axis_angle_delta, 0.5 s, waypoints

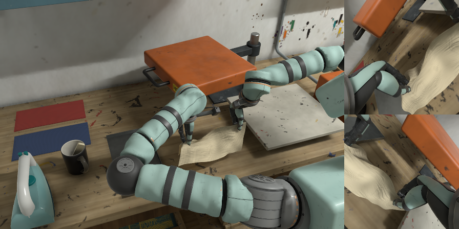R 463 84 126, -27 -1 -96, 96 8 -27, 1, tips 13 28 105, 18 42 105, 3 42 105. L 460 268 117, -27 0 -96, -96 -1 27, 1, tips 13 -26 105, 18 -41 105, 3 -40 105. Camera -271 556 832, 75 -24 -61, -32 -95 -1

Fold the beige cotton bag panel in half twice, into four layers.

right position: -5.3 -0.9 0.8; rotation: -0.08 0.95 -0.30 14.3; gripper: 0.0; thumb: 0.0 0.3 -0.1; index: 0.0 -0.2 -0.1; middle: 0.0 -0.1 0.0
left position: -4.8 -0.6 1.7; rotation: -0.02 1.00 -0.02 13.8; gripper: 0.0; thumb: 0.0 -0.3 0.0; index: 0.0 0.1 0.0; middle: 0.0 0.1 -0.1
